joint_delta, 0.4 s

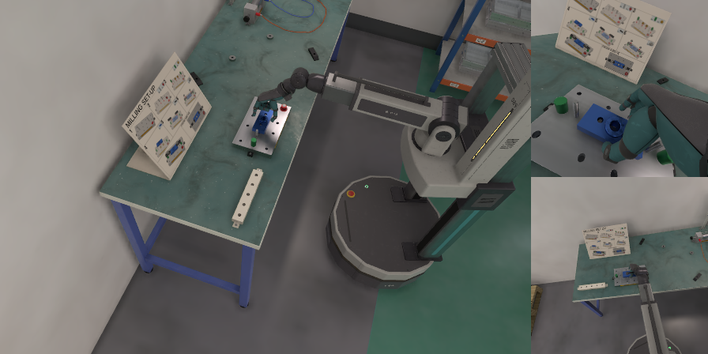R joints 17 92 97 17 -54 4, 733 -125 75, 11 32 -94, 94 -33 0, 40, tips 15 7 122, 15 87 122, 7 36 86, -8 31 78, -18 32 70. Torso joints 590. Base. Camera 833 1075 1415, -7 -55 -83, -100 1 7

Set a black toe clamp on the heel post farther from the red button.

R510513489462504574485t500511500i500489501m500500500r500500500l500500500 B500500500
